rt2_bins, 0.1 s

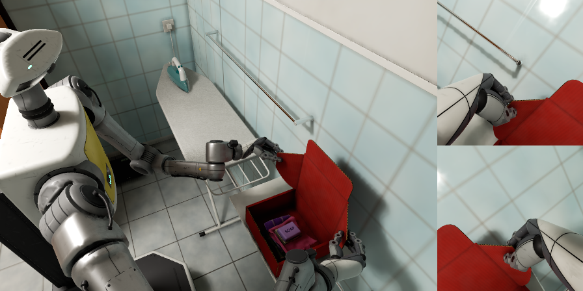R 696 -391 254, 58 75 -31, 80 -60 4, 0, tips 18 45 133, 24 61 135, 7 61 135, -12 61 131. L 695 -59 252, 59 -75 -32, -79 -61 -4, 0, tips 18 -45 133, 24 -60 135, 6 -61 135, -11 -61 131. Base. Camera 262 -620 999, 24 67 -70, 92 -39 -6

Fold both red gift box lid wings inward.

0 128 128 128 128 128 128 255 128 128 128 128 128 128 128 128 128 128 128 128 128 128 128 128 128 128 255 128 128 128 128 128 128 128 128 128 128 128 128 128 128 128
